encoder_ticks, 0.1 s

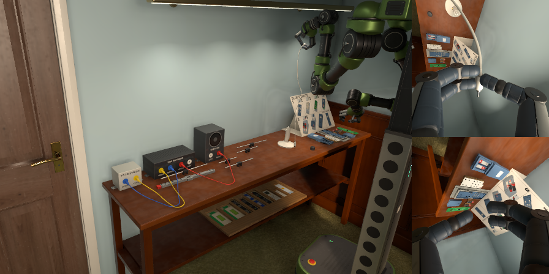R joints -19 -41 134 -39 -111 -1, 267 -313 203, 54 -43 -72, 81 51 30, 20, tips 0 -19 130, 12 18 131, -12 18 130. L joints -40 45 134 -29 -112 -156, 499 -66 648, 41 -33 -85, 91 13 39, 1, tips 0 8 126, 12 -9 130, -12 -12 131. Torso joints 789. Base. Camera -412 1672 820, 64 -67 -37, -72 -70 2
1830,1586,3578,1605,781,2035,20,0,-19,130,12,18,131,-12,18,130,1590,2554,3567,1717,777,275,1,0,8,126,12,-9,130,-12,-12,131,789,0,0,2048

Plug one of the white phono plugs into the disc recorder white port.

1824,1581,3581,1606,779,2041,20,0,-19,130,12,18,131,-12,18,130,1587,2555,3573,1713,773,272,0,0,-13,108,12,11,116,-12,10,116,789,0,0,2048
